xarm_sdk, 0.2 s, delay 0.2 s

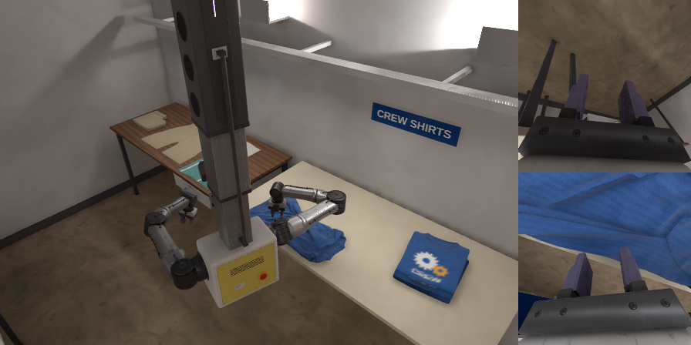R 365 -403 114, 2 3 -100, -67 -75 -4, 40. L 656 51 66, 18 16 -97, 70 67 24, 44. Base. Camera -1106 402 1529, 75 -36 -55, -47 -88 -7
right.set_servo_cartesian([364.9, -403.0, 114.1, -178.0, 0.0, -41.8])
right.set_gripper_position(359)
left.set_servo_cartesian([656.4, 51.0, 66.1, 166.2, 0.3, 133.8])
left.set_gripper_position(396)
base.move(0.0, 0.0, 0.0)

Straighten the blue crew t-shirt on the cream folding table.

right.set_servo_cartesian([372.7, -408.7, 113.9, -177.9, 0.0, -46.3])
right.set_gripper_position(386)
left.set_servo_cartesian([656.9, 52.1, 66.4, 166.1, 0.2, 133.9])
